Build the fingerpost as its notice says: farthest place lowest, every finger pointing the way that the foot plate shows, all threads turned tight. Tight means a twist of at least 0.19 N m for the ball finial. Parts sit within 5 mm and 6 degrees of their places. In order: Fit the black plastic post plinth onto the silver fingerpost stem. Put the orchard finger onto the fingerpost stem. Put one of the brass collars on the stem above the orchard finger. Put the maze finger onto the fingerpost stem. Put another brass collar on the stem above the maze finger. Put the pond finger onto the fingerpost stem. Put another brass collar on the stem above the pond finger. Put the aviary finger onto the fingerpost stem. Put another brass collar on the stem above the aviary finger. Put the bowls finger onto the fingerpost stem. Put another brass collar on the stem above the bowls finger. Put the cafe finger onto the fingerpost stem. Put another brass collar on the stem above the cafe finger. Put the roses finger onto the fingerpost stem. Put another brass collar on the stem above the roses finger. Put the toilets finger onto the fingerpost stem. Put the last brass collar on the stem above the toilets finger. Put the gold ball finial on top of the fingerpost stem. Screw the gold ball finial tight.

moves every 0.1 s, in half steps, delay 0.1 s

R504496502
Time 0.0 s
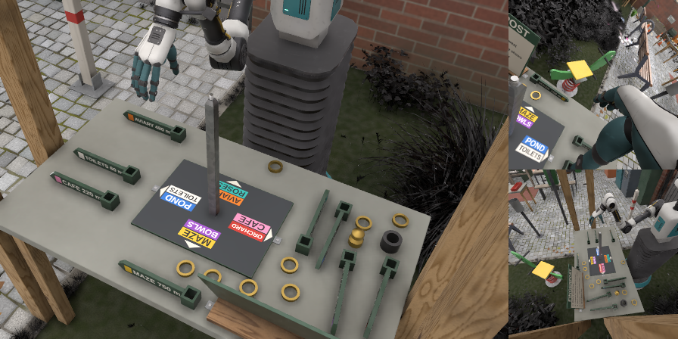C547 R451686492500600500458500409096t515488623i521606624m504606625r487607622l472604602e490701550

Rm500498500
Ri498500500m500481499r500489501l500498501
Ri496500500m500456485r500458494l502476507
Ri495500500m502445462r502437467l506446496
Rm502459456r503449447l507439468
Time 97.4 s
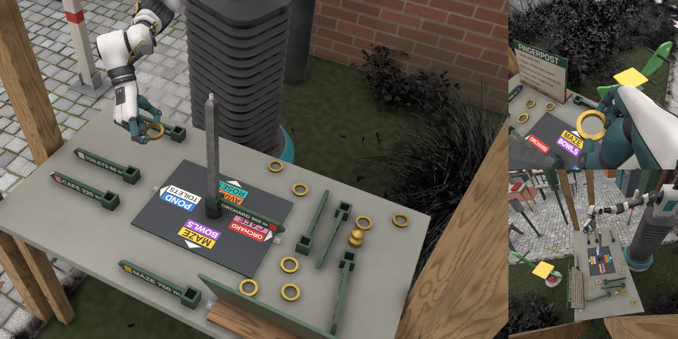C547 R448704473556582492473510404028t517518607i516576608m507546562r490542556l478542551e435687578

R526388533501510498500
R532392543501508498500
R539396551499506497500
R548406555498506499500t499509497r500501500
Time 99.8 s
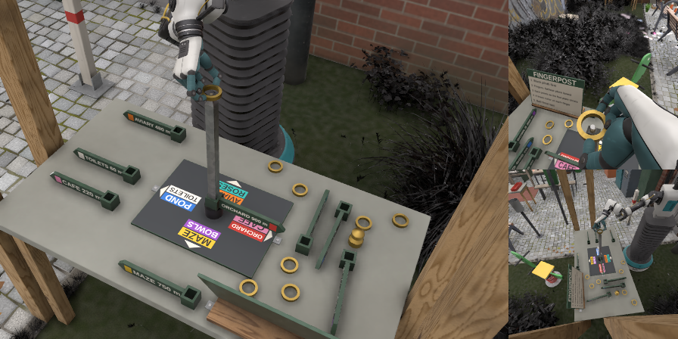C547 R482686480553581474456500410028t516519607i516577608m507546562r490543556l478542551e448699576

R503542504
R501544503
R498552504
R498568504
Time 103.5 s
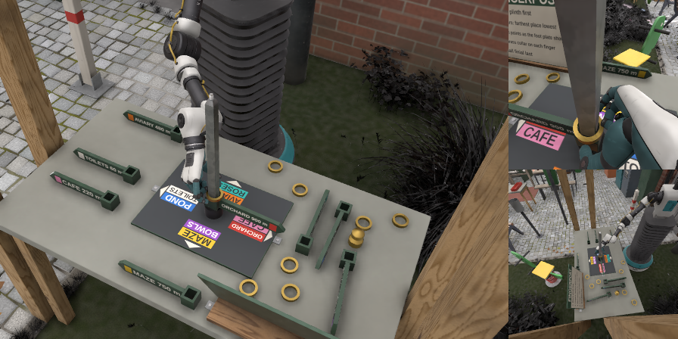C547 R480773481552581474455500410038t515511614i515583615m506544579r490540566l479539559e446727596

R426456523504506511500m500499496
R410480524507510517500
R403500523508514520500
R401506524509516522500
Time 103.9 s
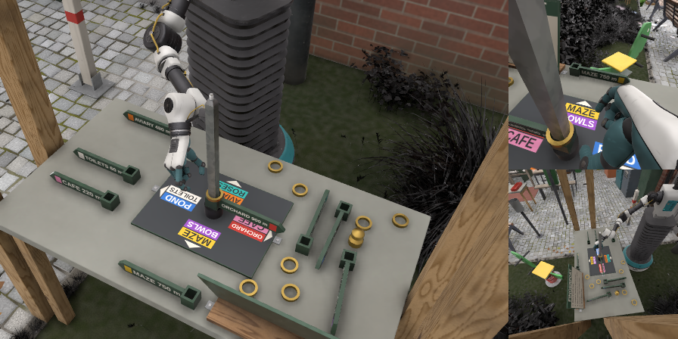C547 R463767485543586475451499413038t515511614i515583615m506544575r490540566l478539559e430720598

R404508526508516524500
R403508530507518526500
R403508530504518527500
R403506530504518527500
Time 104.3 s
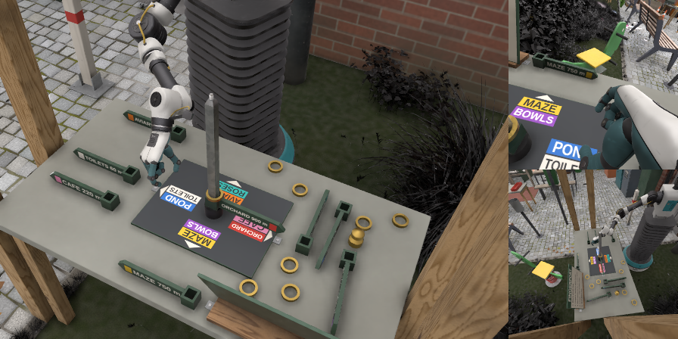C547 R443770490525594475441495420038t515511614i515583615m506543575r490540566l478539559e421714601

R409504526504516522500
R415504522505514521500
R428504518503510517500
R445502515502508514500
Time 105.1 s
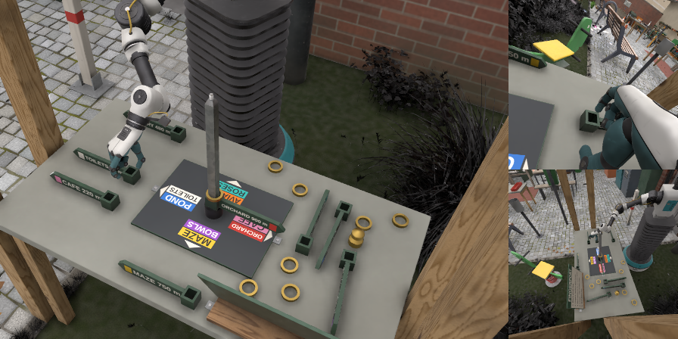C547 R418772496503597477433485428038t515511614i515583615m506543575r490540566l478539559e413707602

hold
hold
R502498501
hold
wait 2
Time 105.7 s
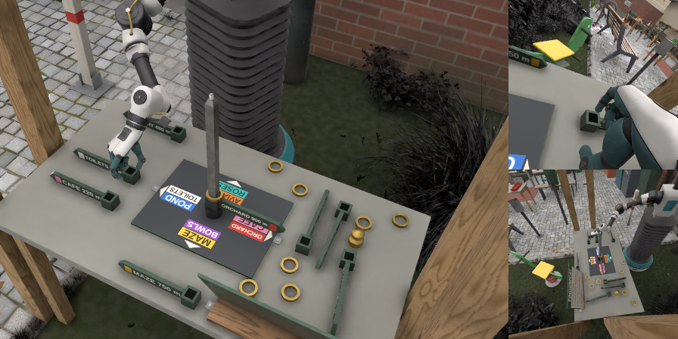C547 R418772496503597477433485428038t515511614i515583615m506543575r490540566l478539559e414708602

B501498501
B503491506
B507480513
B512470519
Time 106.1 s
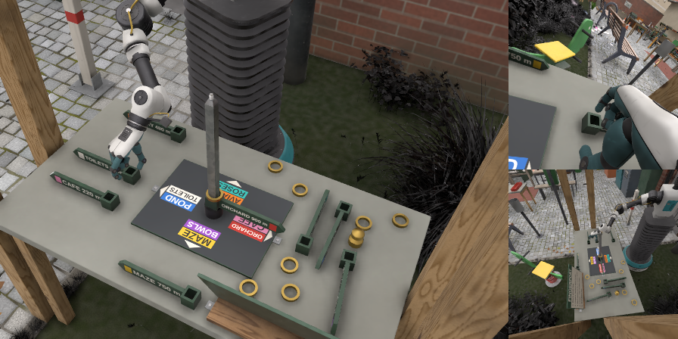C547 R420771492503597476434484426038t515511614i515583615m506543575r490540566l478539559e414708597

B517460525
B519453530
B521448534
B523445536
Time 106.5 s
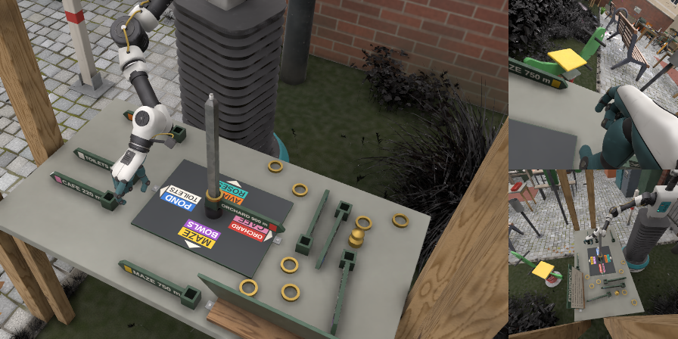C547 R428773465506597477441485421038t515511614i515583615m506543575r490540566l478539559e414708571

B523445536
B522447534
B520451532
B518458528
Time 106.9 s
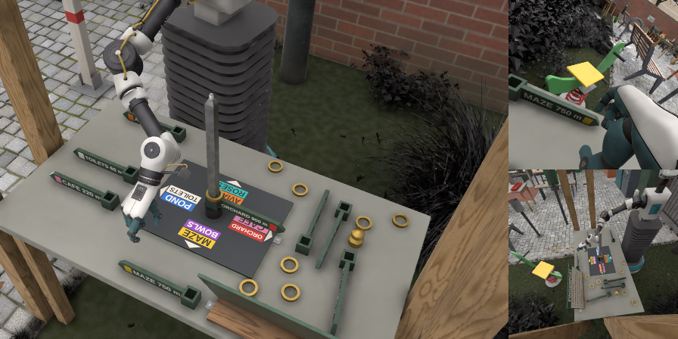C547 R442773436508597478449485415038t515511614i515583615m506543575r490540566l478539559e416707540

B514465523
B510475516
B506485510
hold
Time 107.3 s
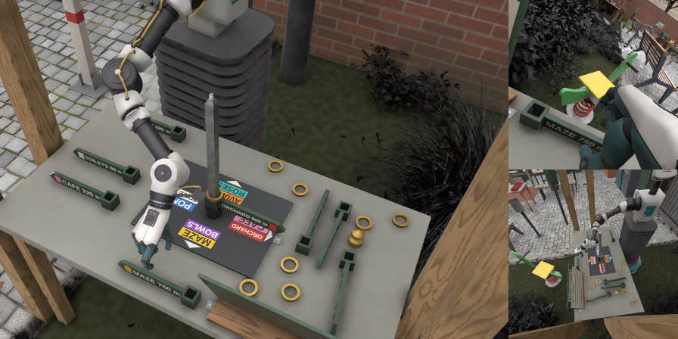C547 R451773422509597479454485413038t515511614i515583615m506543575r490540566l478539559e419707524

hold
hold
R496496503
hold
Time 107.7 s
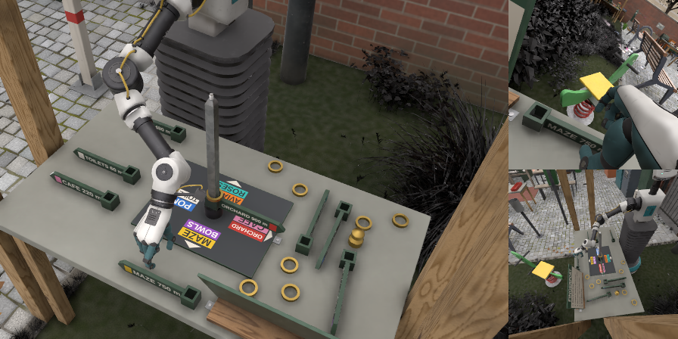C547 R451772423509597478454484413038t515511614i515583615m506543575r490540566l478539559e419707524

hold
hold
hold
hold
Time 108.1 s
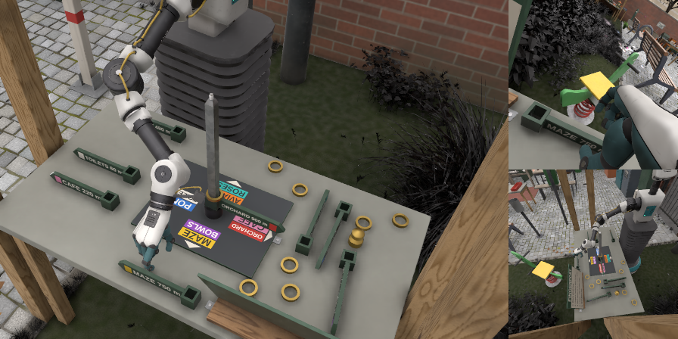C547 R451772422509597478454485413038t515511614i515583615m506543575r490540566l478539559e419707524

Rt500499500i500501500
Rt501496504i501505505m500500508
Rt502489508i503513509m499507527
Rt501483508i504518508m499533545
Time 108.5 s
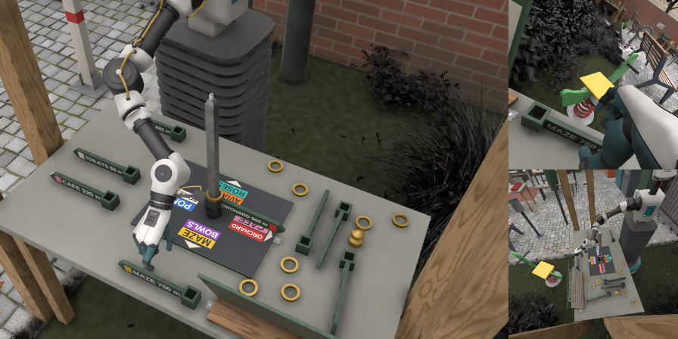C547 R451772422509597478454485413046t516506619i516590621m506543585r490540566l478539559e419707524

Rt499483504i507515503m500557540
Rt501489502m501547523
Rt501495501i504503500m502533505
Rt499498500m501514500
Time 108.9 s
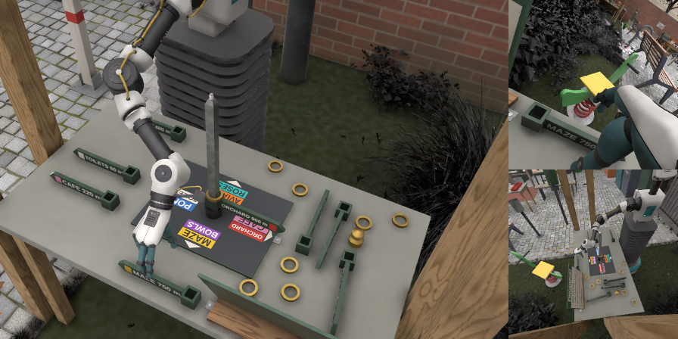C547 R451772422509597478454485413096t517489623i523606624m506599626r490540566l478539559e419707524

hold
Rt499502500i500496501m500499499
R498508499t500511501i500485501m500489499
R496524494t500514501
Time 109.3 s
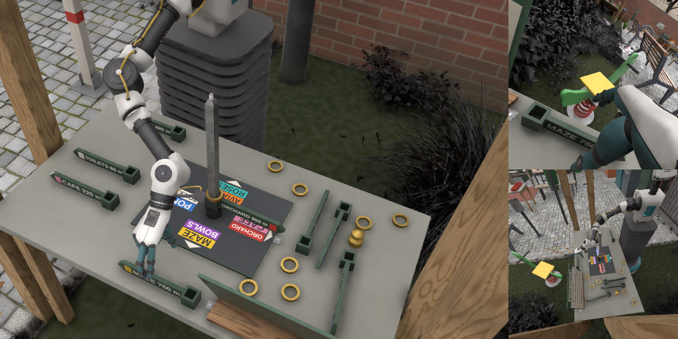C547 R450773422509597478454485413094t515492624i523600626m506602625r490540566l478539559e420708524

R497542492t500514501i500489500m500488500
R499548488t500512500i500489500m500487500
R503550490t500512500i500488500m500488500
R504546491t500513500i500489500m500488500
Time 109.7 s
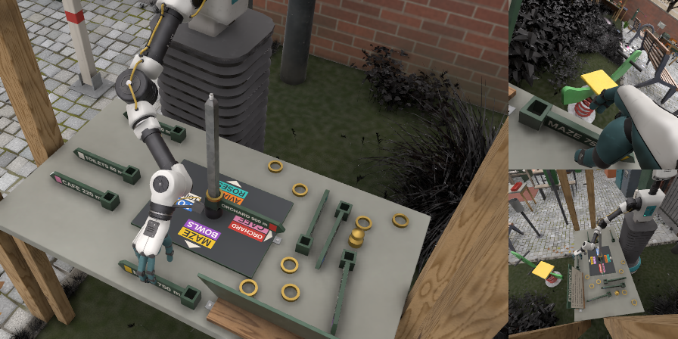C547 R450783419509597479454485413060t515509625i523583626m506585625r490540566l478539559e430720526

R504538496t500511500i500489500m500488500
R504530497t500508500i500495500m500490500
R503518499t500502500i500496500m500495500
Rt500499500i500499500m500501500
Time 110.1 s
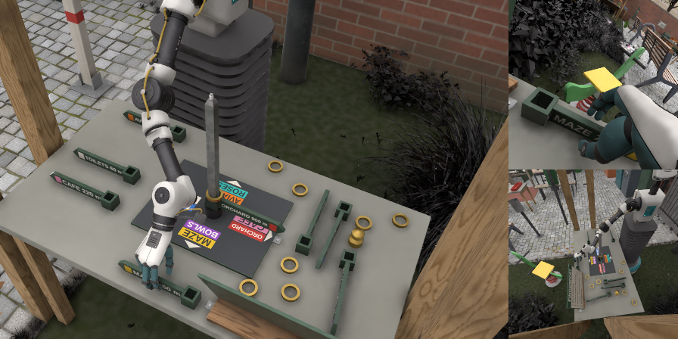C547 R451790418509597479454485413039t515520625i523574625m506573625r490540566l478539559e439724526

Rt500505499i500495499m500498499r500500499
Rt500501500i500499500m500499500r499500500
Rt500506499i500497500m500496500r500500499l500500499
Rt500499500i500501500m500500501r500500501l501500500
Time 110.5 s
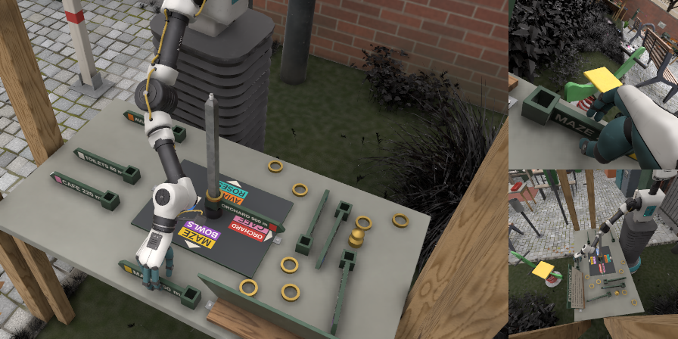C547 R451790418509597478454485413033t515523624i523571625m506571625r490540566l479539559e440724526

Rt500502500i498498500m498498500
Rt501513501i499494501m497493502l500500501
Rt503522496i499487496
Rt503524494i499486496m499493501
Rt504524492i499487496m501491499r500500499
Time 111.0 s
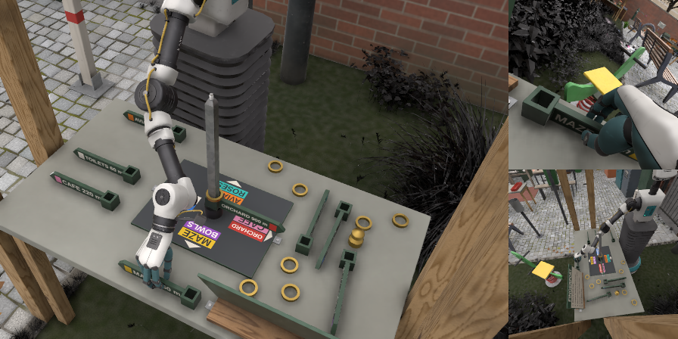C547 R451790418509597478454485413009t517539623i522562624m503564627r490540567l478539560e440724526

Rt503523491i499487495m501491498
Rt503525489m501490498
Rt503528485m500489496
hold
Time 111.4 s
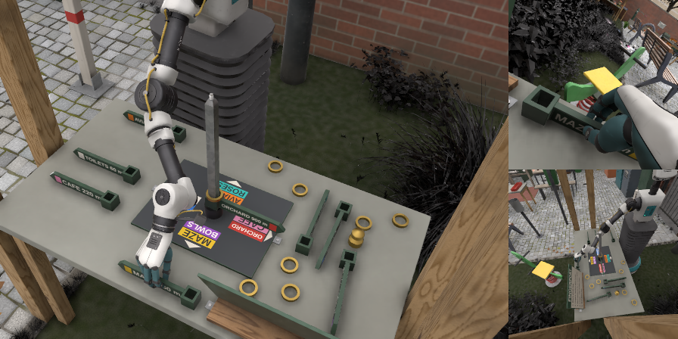C547 R451790418509597478454485413006t518541623i523562624m504562628r490540566l478539560e439724527

hold
R498472504t503526486m501489496
R496452503500498500500
R487448503502488501500
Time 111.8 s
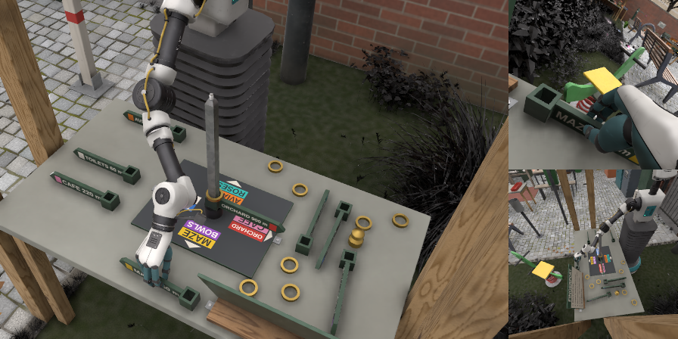C547 R451787418509597478454485412005t519543622i523564624m503562628r490540566l478539560e435722526

R481462506504476500500
R477486506504468500500
R479502505504464500500
R482508504506464501500
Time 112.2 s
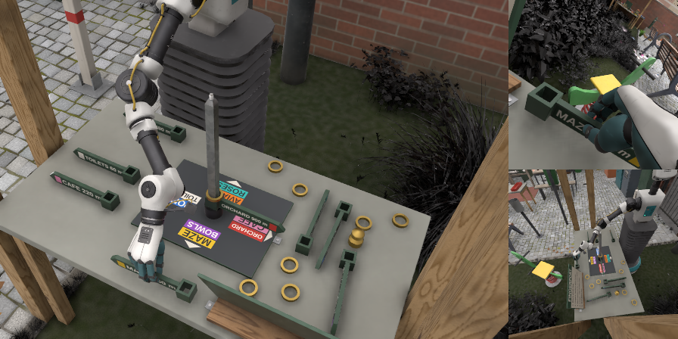C547 R447784419512598484473488405005t519543622i523564624m504562628r490540566l478539560e426716526

R490496502504464500500
R498484499504466500500
R504474497504470500500
R513462497504472500500
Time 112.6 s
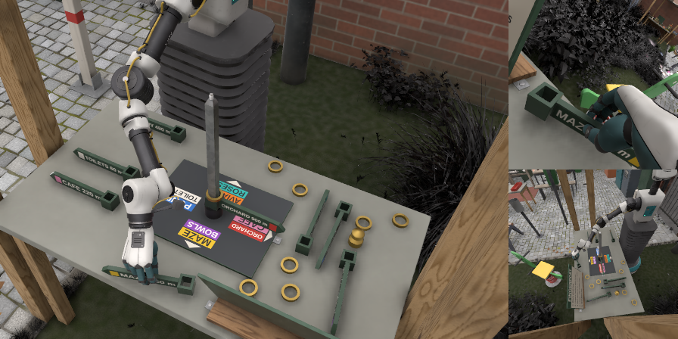C547 R446783418515598491496491400005t519543622i523564624m504562628r490540566l478539560e425711523

R517456497503472499500
R519456498503476499500
R517462502503482499500
R512474504502490501500
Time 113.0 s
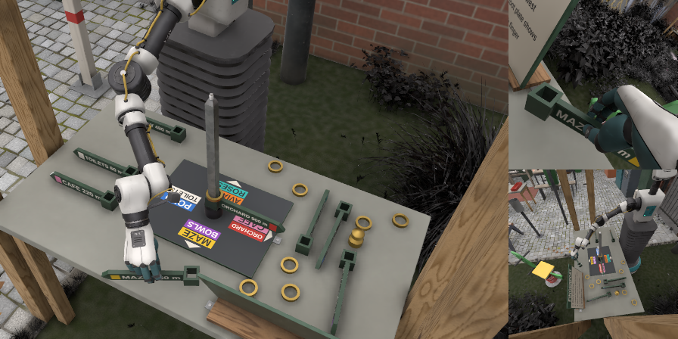C547 R449777417517598496512494401005t519543622i523564624m504562628r490540566l478539560e425705520

hold
hold
hold
hold
R501492507
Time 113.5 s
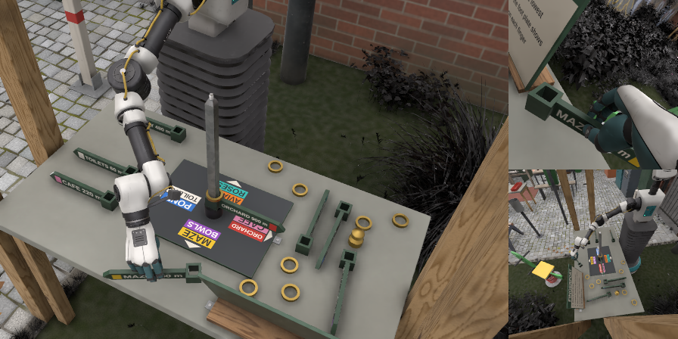C547 R449776416517599496514494401005t519543622i523564624m504562628r490540566l478539560e425705519

hold
R501490507
hold
hold
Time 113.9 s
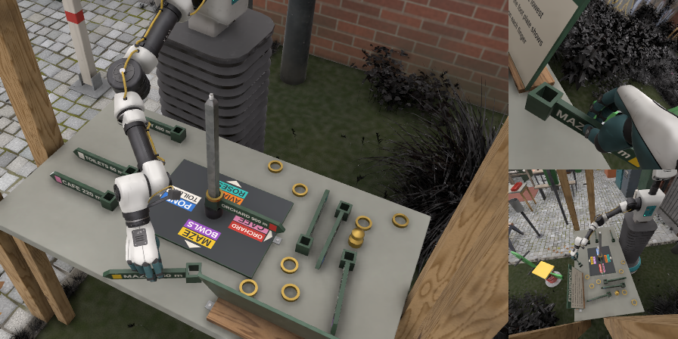C547 R449775417517599496514494401005t519543622i523564624m504562628r490540566l478539560e424704519

hold
R509480504500494500500
R519462503503488499500
R534436499504478500500
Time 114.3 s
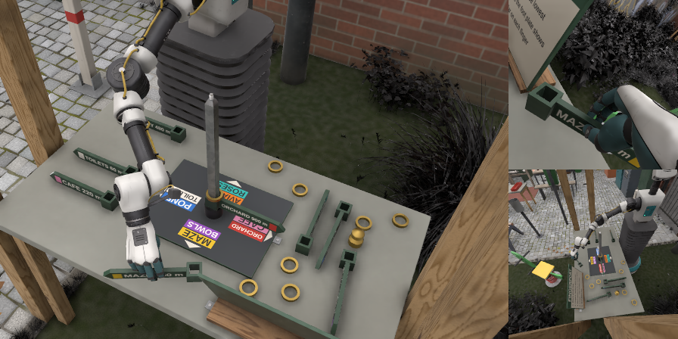C547 R451773416517599498518495402005t519543622i523564624m504562628r490540566l478539560e424702518

R545418500505470498500
R556404504507464499500
R561398508507464499500
R564396514507464499500
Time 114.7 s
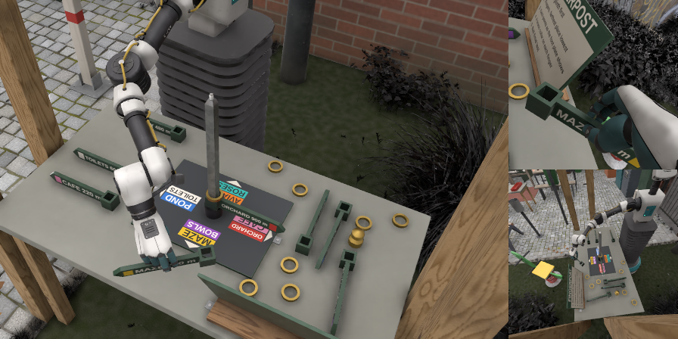C547 R461756416517598506540499408005t519543622i523564624m504562628r490540566l478539560e428695514

R565398521509464500500
R561398526509466500500
R553396529507470499500
R541390529504474500500
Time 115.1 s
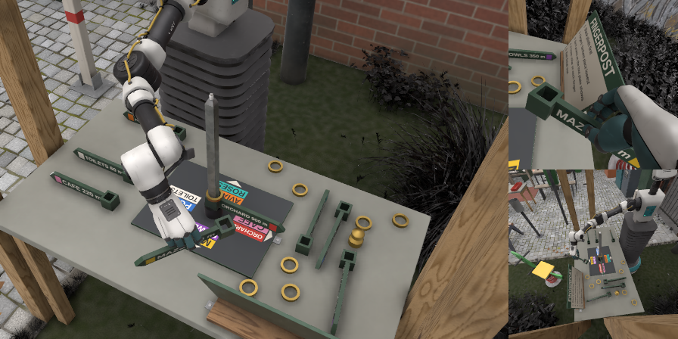C547 R474737420514598515560504420005t519543622i523564624m504562628r490540566l478539560e434692510

R530386529503478499500
R518382527498482499500
R510382525496484498500
R500380522496486500500
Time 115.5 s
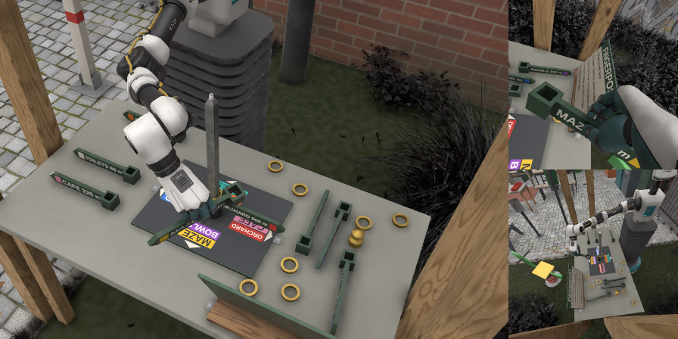C547 R478714424512598517571504429005t519543622i523564624m504562628r490540566l478539560e437686508

R496382521496488498500
R494392517496490498500
R492406516496492498500
R492428512496494500500
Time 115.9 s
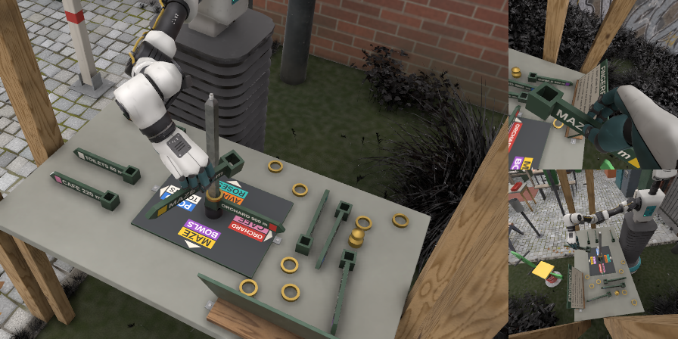C547 R477693426511598515576501435005t519543622i523564624m504562628r490540566l478539560e445680505

R493448510496496500500
R496470509
hold
hold
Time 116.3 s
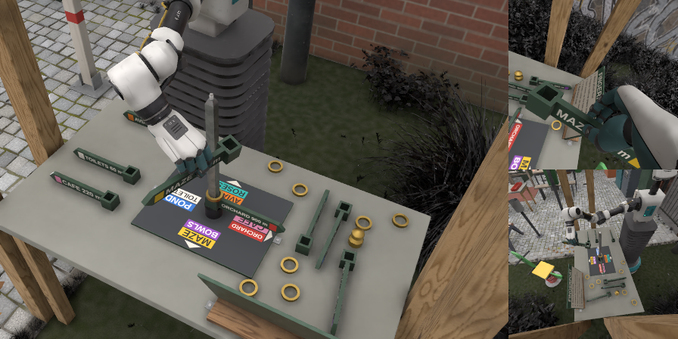C547 R476687426511599513577500436005t519543622i523564624m504562628r490540566l478539560e449677504

hold
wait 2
R500498509
hold
hold
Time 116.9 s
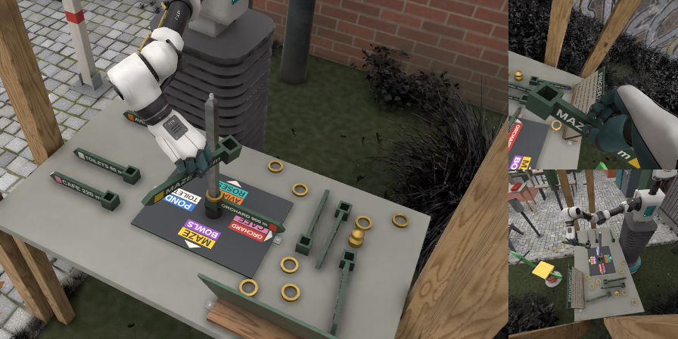C547 R477687427511599513577500436005t519543622i523564624m504562628r490540566l478539560e448678504

hold
B499501499
B492505492
B480512480
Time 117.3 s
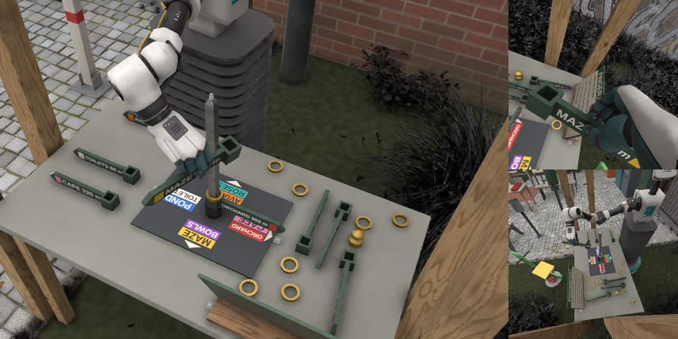C547 R475688427511598514576501435005t519543622i523564624m504562628r490540566l478539560e446678506

B467521468
B458527460
R490488524 B455528458
R501496516 B459525462
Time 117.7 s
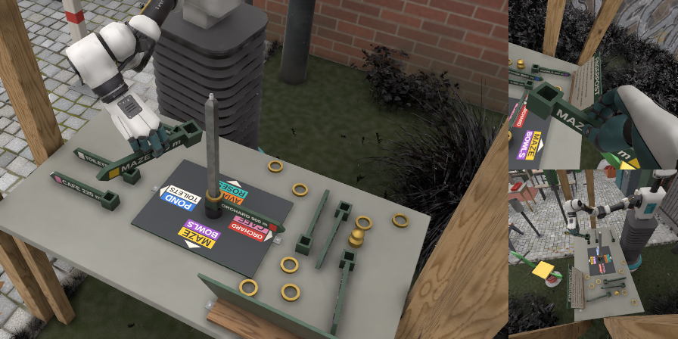C547 R443686448512599512569500428005t519543622i523564624m504562628r490540566l478539560e423678528

B469519470
R513508493 B485510484
R513508484
hold
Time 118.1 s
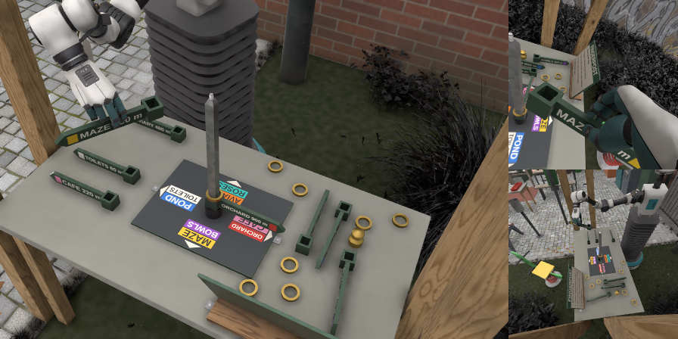C547 R429687460513599511564500424005t519543622i523564624m504562628r490540566l478539560e416678540

hold
hold
hold
hold
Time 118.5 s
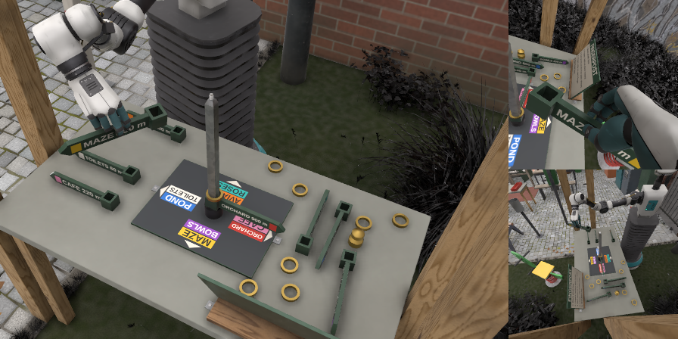C547 R430687458513598511565500424005t519543622i523565624m504562628r490540566l478539560e415678539

hold
hold
hold
hold
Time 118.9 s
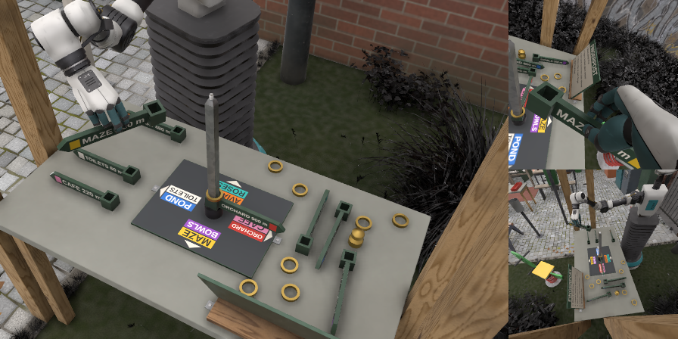C547 R430688458513599511565500424005t519543622i523565624m504562628r490540566l478539560e415678539

R504492506
R514482503496496500500
R530470499491492500500
R549454500487488500500
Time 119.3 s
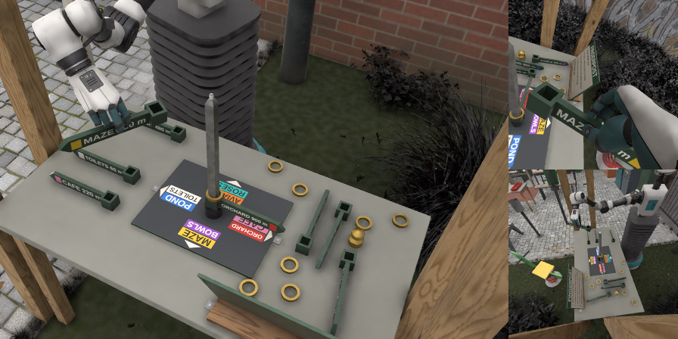C547 R432685457513599509567498425005t519543622i523564624m504562628r490540566l478539560e419677538

R563440504484484501500
R571428511485478499500
R574422517486474497500
R581428521487470496500
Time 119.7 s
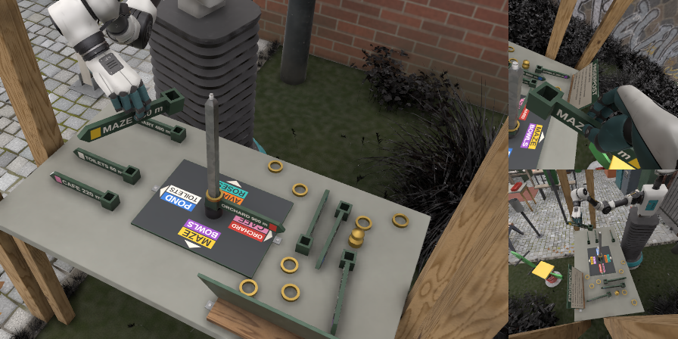C547 R446673457513599501576491436005t519543622i523564624m504562628r490540566l478539560e431671535

R588440521487468494500
R589458522491468496500
R586474525493470496500
R569496523497476496500
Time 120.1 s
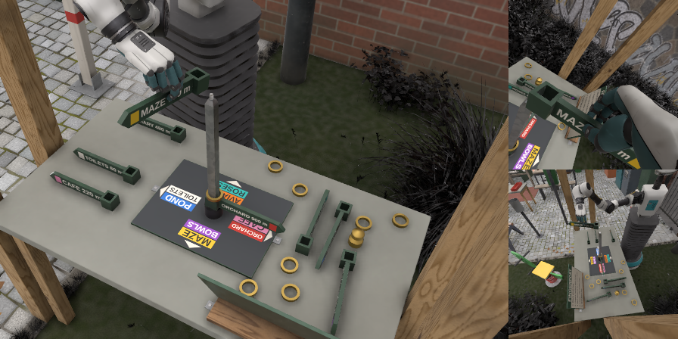C547 R464664460516599497588485455005t519543622i523564624m504562628r490540566l478539560e442665535

R547512519499484497500
R522510513
hold
R499494506
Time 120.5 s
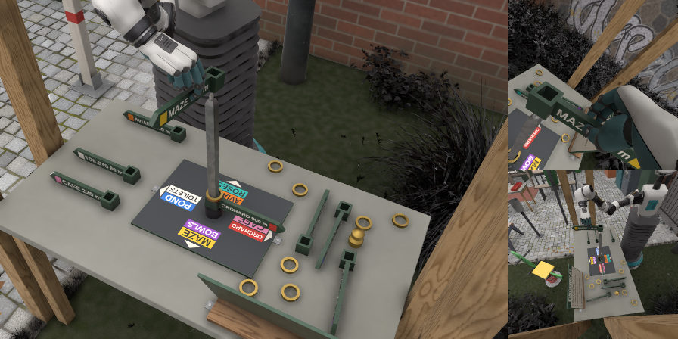C547 R471666462517599498591484462005t519543622i523564624m504562628r490540566l478539560e444668535

hold
hold
R500506504496494496500
R499518502493490492500
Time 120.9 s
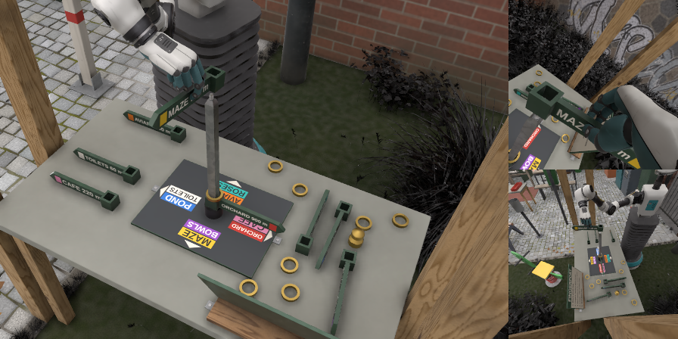C547 R471667462518598497591482463005t519543622i523565624m504562628r490540566l478539560e443668535

R495526502495490493500
R496526503496492494500
R499526506
R501528507
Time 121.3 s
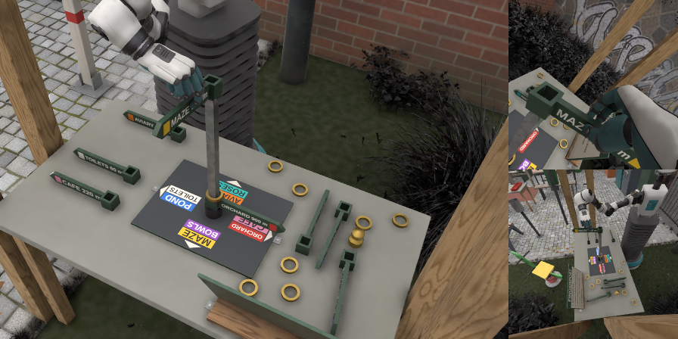C547 R470672461522597495592478469005t519543622i523564624m504562628r490540566l478539560e439673535

R499528506
R499528506
R499528506
R499528506
